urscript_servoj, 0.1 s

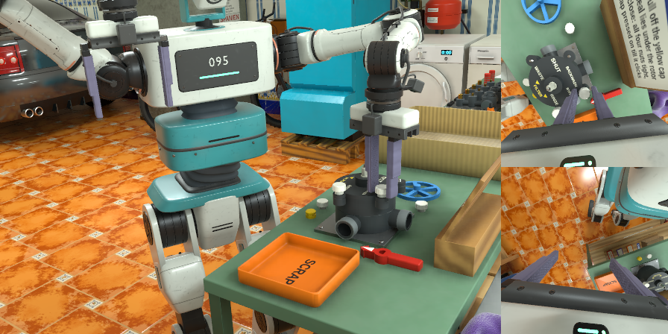R joints -9 132 45 121 -39 91 -128, 290 -234 308, 0 0 -100, 0 100 0, 128. L joints 103 35 -102 85 101 -86 -26, 523 189 113, 0 0 -100, 96 27 0, 35. Torso joints 360. Camera 1325 -416 528, -87 35 -34, 40 91 -7
servoj([-0.1496, 2.2952, 0.7867, 2.1184, -0.6798, 1.5861, -2.2291]) # right
rq_move(0) # right
servoj([1.7910, 0.6047, -1.7833, 1.4801, 1.7615, -1.5020, -0.4456]) # left
rq_move(185) # left
set_torso([0.360])

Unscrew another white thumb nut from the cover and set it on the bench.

servoj([-0.1511, 2.2947, 0.7859, 2.1204, -0.6813, 1.5837, -2.2284]) # right
servoj([1.7716, 0.6103, -1.7559, 1.4845, 1.7411, -1.5135, -0.9065]) # left
set_torso([0.361])
